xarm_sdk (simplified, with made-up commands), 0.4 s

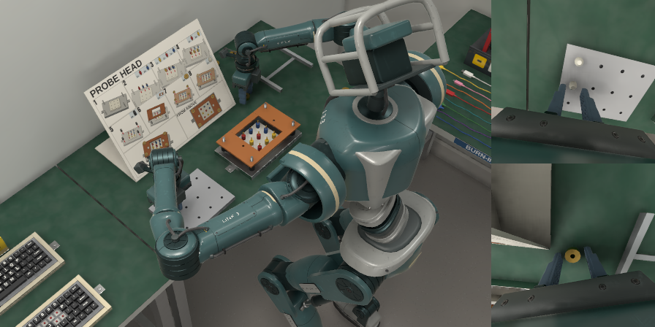R 535 -116 17, -1 1 -100, 34 -94 -1, 42. L 361 360 54, 0 0 -100, 0 -100 0, 28. Base. Camera -385 871 1357, 43 -45 -78, -74 -68 -1
right.set_servo_cartesian([534.9, -116.1, 16.7, -179.3, 0.1, 20.0])
right.set_gripper_position(327)
left.set_servo_cartesian([360.8, 360.4, 53.6, -180.0, 0.3, 0.0])
left.set_gripper_position(218)
base.move(0.0, 0.0, 0.0)

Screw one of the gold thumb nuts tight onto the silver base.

right.set_gripper_position(0)
left.set_servo_cartesian([360.8, 360.4, 53.5, -179.9, 0.3, 0.0])
base.move(-0.2, 0.1, 0.0)
